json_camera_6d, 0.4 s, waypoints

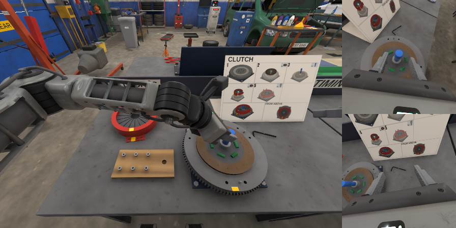R 450 -5 327, -10 4 99, 99 -10 10, 80. L 158 44 348, 74 32 59, 26 67 -70, 56. Base. Head 0 44. Camera 438, 0 -72 -70
{"right": {"position": [0.450, -0.005, 0.327], "rotation": [-0.104, -0.994, 0.032, 0.990, -0.100, 0.102], "gripper": 0.080}, "left": {"position": [0.158, 0.044, 0.348], "rotation": [0.616, -0.673, -0.410, 0.264, 0.667, -0.697], "gripper": 0.056}, "base": [0.000, 0.000, 0.000], "head": [0.000, 0.769]}

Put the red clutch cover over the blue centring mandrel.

{"right": {"position": [0.425, -0.005, 0.336], "rotation": [-0.165, -0.985, 0.059, 0.976, -0.154, 0.157], "gripper": 0.080}, "left": {"position": [0.148, 0.034, 0.341], "rotation": [0.633, -0.664, -0.397, 0.264, 0.668, -0.696], "gripper": 0.080}, "base": [0.000, 0.000, 0.000], "head": [0.002, 0.769]}
